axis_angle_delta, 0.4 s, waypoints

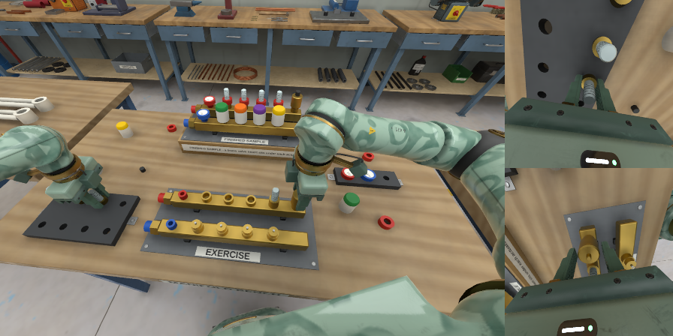R 349 -188 980, 0 0 -100, -96 27 0, 46. L 510 331 912, 0 1 -100, 97 -25 0, 26. Base. Head -14 50. Camera 137 -18 1382, 62 -15 -77, -24 -97 0

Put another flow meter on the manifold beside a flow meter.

right position: 0.7 -3.5 6.1; rotation: 0.00 0.00 1.00 7.6
left position: -0.7 -2.4 4.4; rotation: 0.00 0.00 1.00 13.4; gripper: 1.7
base: 0.0 0.0 0.0
